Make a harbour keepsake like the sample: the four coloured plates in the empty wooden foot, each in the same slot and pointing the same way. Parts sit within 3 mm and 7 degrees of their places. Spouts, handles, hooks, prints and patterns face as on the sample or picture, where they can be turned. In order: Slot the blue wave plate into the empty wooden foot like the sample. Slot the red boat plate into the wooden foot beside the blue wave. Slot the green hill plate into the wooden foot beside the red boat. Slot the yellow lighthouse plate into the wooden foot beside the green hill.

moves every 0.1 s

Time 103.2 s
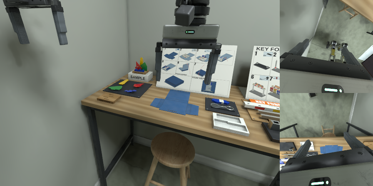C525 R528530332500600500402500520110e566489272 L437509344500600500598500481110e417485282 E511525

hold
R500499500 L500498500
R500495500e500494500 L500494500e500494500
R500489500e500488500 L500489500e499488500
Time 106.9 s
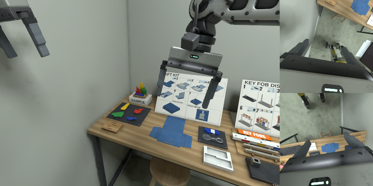C525 R528546328479597490408484534110e577495274 L425518339515598514594490468110e398493273 E511525

R499555489488515521500e540531502 L468534483518511485500
R500550490489514519500e536533501 L479535486521510485500
R500545491490512518500e531534500 L489534489523508486500
R500542492490511517500e527534499 L500533494524506486500
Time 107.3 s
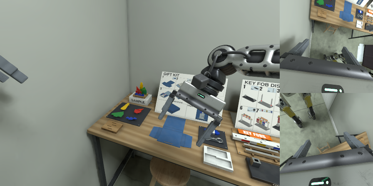C525 R527565325453587482422468553110e593509275 L417530334536586537587484453110e376525259 E511525

R500541493491511516500e524535498 L508532498526504486500
R501537494492510514500e521534496 L513532502528501485500e507593478
R501530494493508512500e516529496 L521533509529497483500
R500521496495506509500 L528534517528493482500
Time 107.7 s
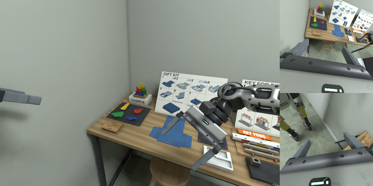C525 R527582321432571481440461569110e602523273 L424546336553549570583487446110e378564249 E511525

R500511498 L533533526523490484500
R500503500499501501500 L535532533515488487500
L536534536506488490500e518524510
L536536537500490494500e520520526
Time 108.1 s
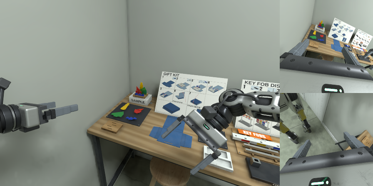C525 R527584321430569481442460571110e603526273 L437558348547526584588483456110e388583246 E511525

L539537535495493499500e523517536
L542538531491495503500e528516541
L545539528489496505500
L546541523488497507500
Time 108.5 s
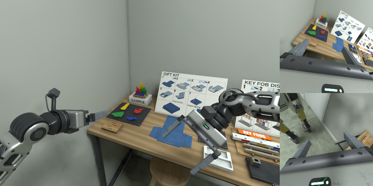C525 R527584321430569481442460571110e603526273 L458575363539537584592481466110e400591262 E511525

L546544516488500510500
L545546509488502513500
R500500500 L545547504489504515500
L544545501490504515500
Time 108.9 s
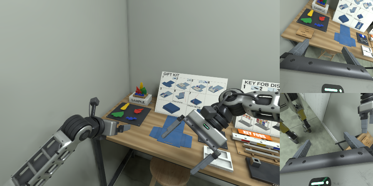C525 R527584321430569481442460571110e603526273 L478595366533556576593494464110e415595275 E511525

L541541500490504514500
L534533500492503511500
L521521500495502507500
R500500500 L510511500497501503500
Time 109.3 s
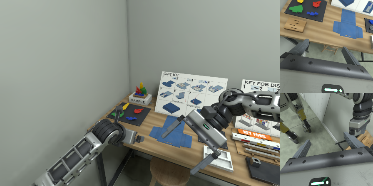C525 R527584321430569481442460571110e603526273 L490607367527568569592503461110e427595281 E511525

hold
hold
hold
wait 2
Re503508499 L500500500
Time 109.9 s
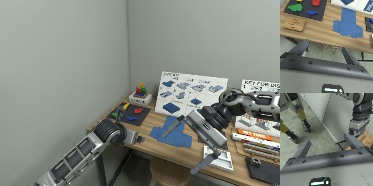C525 R527584321430569481442460571110e603526273 L491607367527568568592503461110e428595282 E511525

Re506516497
Re505522499
Re505524498
Re505524498
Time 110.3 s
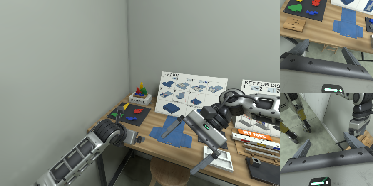C525 R527584321430569481441460571110e605535272 L491607367527568568592503461110e428595281 E511525

Re503525497 Le500501501
Re500526499
Re499526498
Re497526499
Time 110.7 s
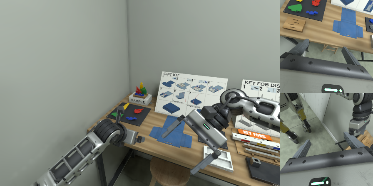C525 R527584321430569481442461571110e605545271 L491607367527568568592503461110e428595282 E511525

Re496526498
Re495526498
Re493525499
Re494520498
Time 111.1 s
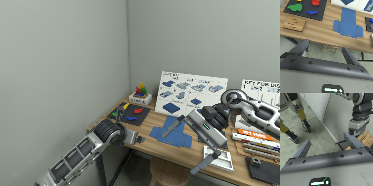C525 R528584321430569481442460571110e603556271 L491607367527568568592503461110e428595282 E511525

hold
hold
hold
hold
B502500502
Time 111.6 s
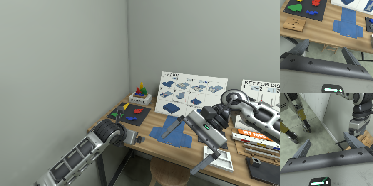C525 R527584321430569481442460571110e602559271 L491607367527568568592503461110e428595282 E511525

B510500511
B525501525
B540501541
L499502503 B551502552
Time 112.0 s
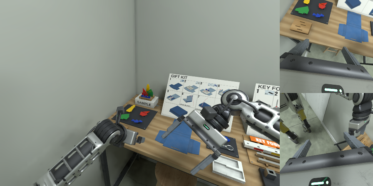C524 R527584321430569481442460571110e602559276 L491607367527568568592503461110e427595284 E511525

R499501502 L498501501 B557503559
B558503560
B554503556
B546502547
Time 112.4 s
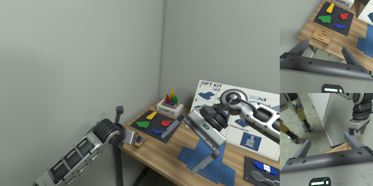C525 R527584321430569481441461571110e602558271 L490607366527568568592503461110e428595281 E511525

L501499499 B533502535
R500499498 L501499499 B518501519
B508500504
L502498498 B513500493
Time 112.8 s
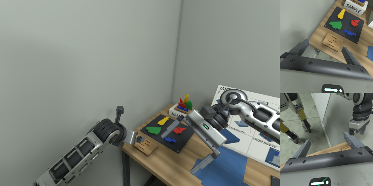C525 R527584321430569481441461571110e602558270 L490608366527568568592503461110e428595281 E511525

R502500500 L502500500500500501500 B528500486
B544499481
B554499478
L501500500 B559499476
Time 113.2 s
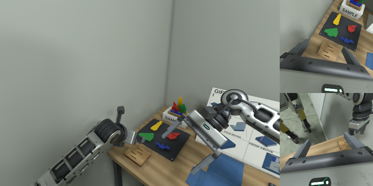C525 R528584321430569481442460571110e602559271 L491607367526569568592503461110e428595282 E511525

B558499475
R500500500 B553498477
B544499481
B531499487
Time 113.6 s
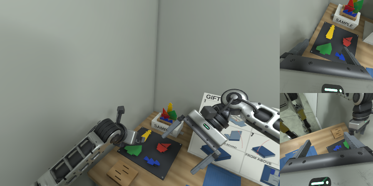C525 R528584321430569481442461571110e603558272 L491607366526569568592503461110e429595284 E511525

L499499499 B515500494
R499499498
hold
hold
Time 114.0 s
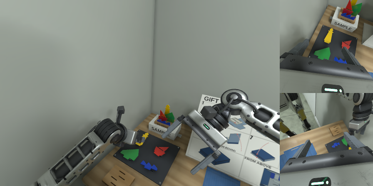C525 R528584321430569481441460571110e602559271 L491607367526569568592503461110e428595282 E511525

hold
hold
hold
E498504
E488523
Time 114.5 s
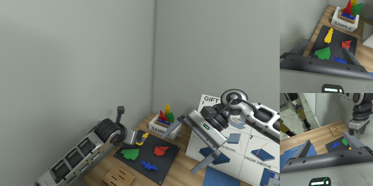C525 R527584321430569481441460571110e602558271 L490607367526569568592503461110e428595282 E511525

E473550
E461573
E459578
E469559
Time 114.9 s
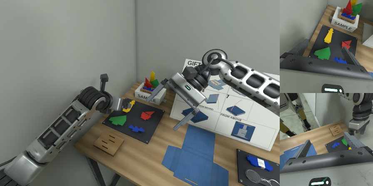C539 R515578326433569472433460563110e595552285 L472601366517569571596503473110e421589274 E504540

hold
hold
hold
hold
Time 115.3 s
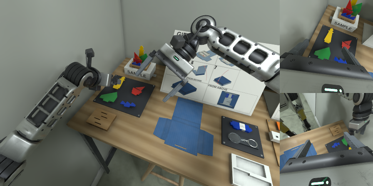C546 R509575328435569468429460559110e592550292 L464599365513569572598503479110e419587270 E500546

hold
hold
R502503502501499500460 L503501498498500500492
R504507504504497501460 L508503496495501501500
R509517509510494503460 L518507491488503503500
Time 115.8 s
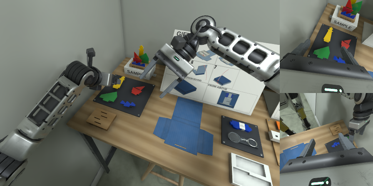C546 R509576328435569468429460557078e592550292 L465599365513570570598503479101e420586272 E500546

R513526513515490504461 L527511485481505505500
R511529513516489504500 L535515480476507506500
R505526510516489504500 L536519478474508507500
R501517506511493503500 L533522479475507506500
